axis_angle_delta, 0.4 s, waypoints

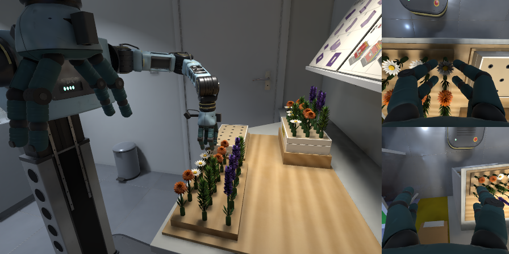R 438 -251 346, 0 0 -100, 0 100 0, 112, tips 19 -66 131, 19 66 131, -19 66 131, -19 -66 131. L 440 232 108, 0 0 -100, -10 100 0, 27, tips 19 21 131, 19 -22 131, -19 -22 131, -19 22 131. Base. Camera 685 -422 413, -41 85 -32, 91 42 -6

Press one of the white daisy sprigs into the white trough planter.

right position: 0.0 0.0 0.0; rotation: -0.96 0.26 -0.04 0.1; thumb: 0.0 0.0 0.0; index: 0.0 0.0 0.0; ring: 0.0 0.0 0.0
left position: 0.0 0.0 -1.4; gripper: 2.6; thumb: 0.0 0.0 0.0; index: 0.0 0.0 0.0; middle: 0.0 0.0 0.0; ring: 0.0 0.0 0.0
base: 0.0 0.0 0.0
